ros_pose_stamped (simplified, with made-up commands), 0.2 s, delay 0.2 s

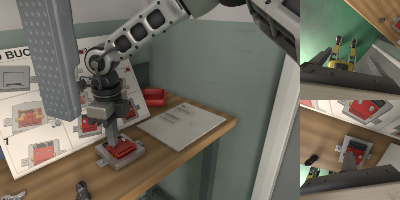R 476 -365 48, 0 -1 -100, 15 -99 1, 0. L 276 -22 321, 0 0 -100, 0 -100 0, 110. Camera 181 -6 369, 42 -80 -42, -89 -45 -3
right_pose: {position: {x: 0.4756, y: -0.3651, z: 0.0477}, orientation: {x: 0.997, y: 0.076, z: 0.002, w: 0.003}}
right_gripper: {position: 0.0000}
left_pose: {position: {x: 0.2764, y: -0.0215, z: 0.3207}, orientation: {x: 1.000, y: 0.000, z: 0.001, w: 0.002}}
left_gripper: {position: 0.1100}

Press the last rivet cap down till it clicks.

right_pose: {position: {x: 0.4753, y: -0.3654, z: 0.0436}, orientation: {x: 0.997, y: 0.076, z: -0.001, w: 0.001}}
right_gripper: {position: 0.0002}
left_pose: {position: {x: 0.2788, y: -0.0223, z: 0.3200}, orientation: {x: 1.000, y: 0.001, z: 0.000, w: 0.001}}
